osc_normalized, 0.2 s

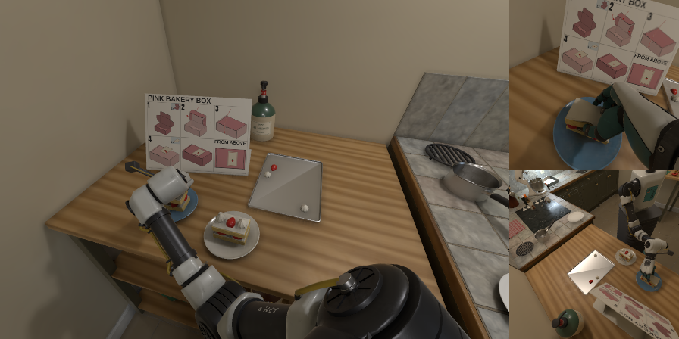R 627 -231 922, 39 20 -90, 57 -82 6, 25, tips 15 18 125, 15 74 126, 6 43 73, -10 40 65, -21 39 58. Base. Head -45 37. Camera 75 -63 1446, 54 -56 -63, -70 -71 3

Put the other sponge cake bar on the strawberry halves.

[0.000, 0.000, 0.000, 0.000, 0.000, 0.000, 0.38, 0.000, -0.040, 0.001, 0.000, 0.039, 0.001, 0.000, 0.000, 0.000, 0.000, 0.000, 0.000, -0.002, 0.000, 0.006, 0.000, 0.000, 0.000, 0.000, 0.000]
